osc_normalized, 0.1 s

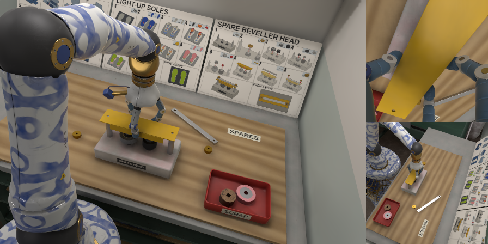R 439 -37 135, 0 0 -100, 100 0 0, 60, tips 0 -46 147, 28 20 145, -27 20 145. Base. Camera -146 -237 721, 73 10 -67, 25 -96 13

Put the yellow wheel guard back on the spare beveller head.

[0.001, -0.001, -0.006, 0.000, 0.000, 0.000, 0.36, 0.000, 0.000, 0.000, 0.000, 0.000, 0.000, -0.007, -0.002, 0.004, 0.000, 0.000, 0.000]
